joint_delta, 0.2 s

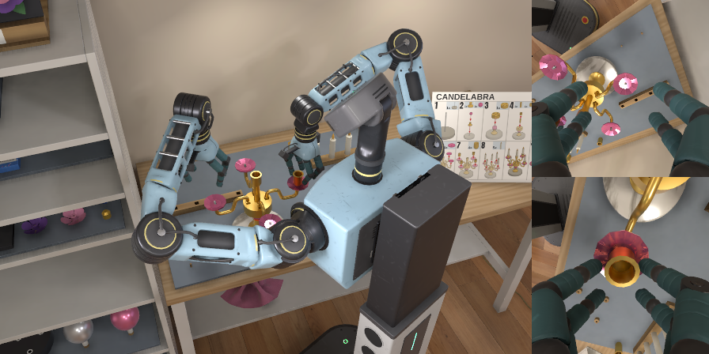R joints 134 32 -118 127 120 -67 81, 332 -73 217, 0 2 -100, 100 0 0, 36, tips 18 -26 131, 19 26 131, -19 25 131, -19 -25 131. L joints 125 62 -91 115 -61 104 93, 383 221 359, 6 -9 -99, 81 58 0, 65, tips 18 40 131, 19 -41 131, -19 -40 131, -19 40 131. Torso joints 646. Base. Camera -499 751 1285, 57 -47 -68, -65 -76 -3

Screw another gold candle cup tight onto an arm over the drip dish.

R443509542476464461164500t500500500i500500500m500501500r500500500 L500500500500500500500501t500500500i500499500m500500500r500500500
